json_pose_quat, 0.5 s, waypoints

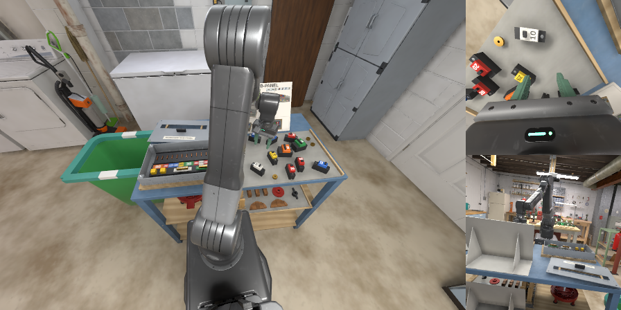R 441 -262 127, 0 0 -100, 64 77 0, 54. Camera -91 -15 667, 66 -12 -74, -18 -98 0
{"arm": {"position": [0.441, -0.262, 0.127], "rotation": [0.000, 0.340, 0.940, 0.002], "gripper": 0.054}}

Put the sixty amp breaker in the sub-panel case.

{"arm": {"position": [0.453, -0.406, 0.112], "rotation": [-0.003, 0.117, 0.993, 0.001]}}
